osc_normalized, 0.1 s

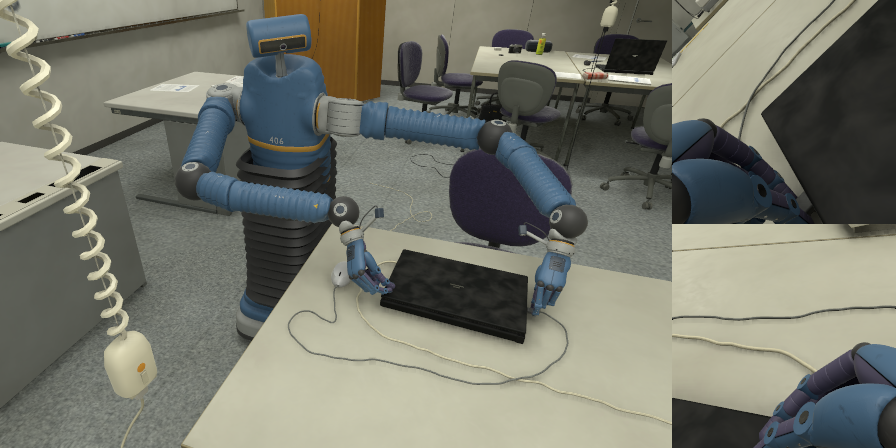R 632 564 790, -9 74 -67, 96 -11 -25, 0, tips 15 32 144, 18 49 140, 1 36 83, -9 32 71. L 547 935 762, 1 -7 -100, -100 9 -2, 0, tips 14 -40 144, 13 -64 142, 6 -38 69, -9 -36 58. Camera 1554 717 1525, -82 -27 -51, -32 95 1

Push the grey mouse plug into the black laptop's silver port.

[0.000, 0.000, 0.000, 0.000, 0.000, 0.000, 0.85, 0.000, 0.000, 0.000, 0.000, 0.000, 0.000, 0.000, 0.000, 0.000, 0.000, 0.000, 0.000, -0.002, -0.012, -0.002, 0.006, 0.001, 0.004, 1.00, 0.000, 0.000, 0.000, 0.000, 0.000, 0.000, 0.000, 0.000, 0.000, 0.000, 0.000, 0.000]
